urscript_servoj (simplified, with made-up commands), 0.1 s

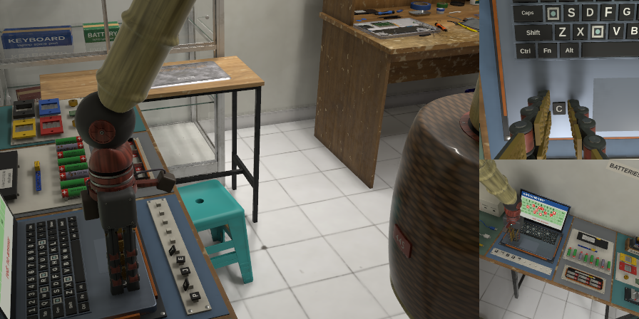R joints 5 44 29 78 0 29 -15, 654 -56 34, 0 0 -100, 17 -98 0, 20. Torso joints 380. Base. Camera 598 672 628, -16 -87 -47, -98 18 1
servoj([0.0906, 0.7606, 0.5064, 1.3600, -0.0020, 0.5068, -0.2647])
rq_move(216)
set_torso([0.380])
set_base([0.000, 0.000, 0.0000])

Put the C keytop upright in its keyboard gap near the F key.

servoj([0.0903, 0.7614, 0.5081, 1.3607, -0.0049, 0.5014, -0.2618])
rq_move(237)
set_base([0.000, 0.000, 0.0002])
